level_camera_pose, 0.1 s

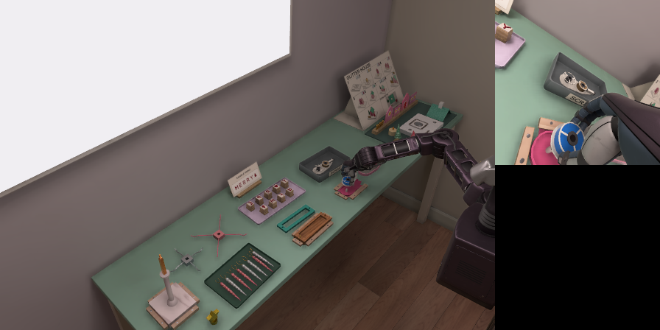R 361 1109 1306, 1 100 -1, -28 1 96, 34, tips 13 15 105, 20 62 105, 5 61 105, -9 36 47, -18 36 43. Base. Camera 1173, -3 62 79, 100 5 0
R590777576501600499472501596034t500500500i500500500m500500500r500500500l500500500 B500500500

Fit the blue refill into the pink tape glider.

R590782575502600499494501600019t503528492i498485496m500486495
